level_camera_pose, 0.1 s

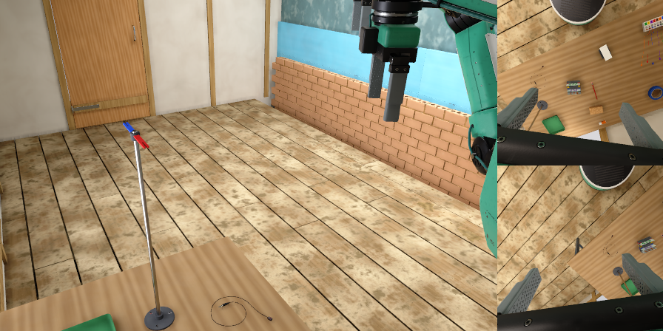R 286 145 1098, 0 100 0, -7 0 -100, 110. L 215 194 630, 0 100 0, -7 0 -100, 110. Base. Camera 1716, 0 44 90, 100 0 0
R572536525500600500493500400110 L554549408500600500493500400110 B500500500

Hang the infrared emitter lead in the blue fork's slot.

B509465517
